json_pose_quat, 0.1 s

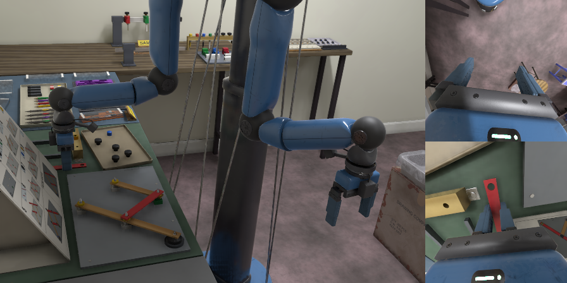R 360 -325 812, 0 0 -100, 46 89 0, 20. L 80 498 938, 0 0 -100, -94 34 0, 94. Base. Camera 1044 894 1604, -67 -59 -45, -69 72 7
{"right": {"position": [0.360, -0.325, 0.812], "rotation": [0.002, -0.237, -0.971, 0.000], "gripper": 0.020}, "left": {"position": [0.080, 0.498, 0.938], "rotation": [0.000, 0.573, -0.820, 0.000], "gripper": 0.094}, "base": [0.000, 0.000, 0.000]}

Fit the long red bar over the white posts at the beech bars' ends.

{"right": {"position": [0.361, -0.325, 0.814], "gripper": 0.000}}
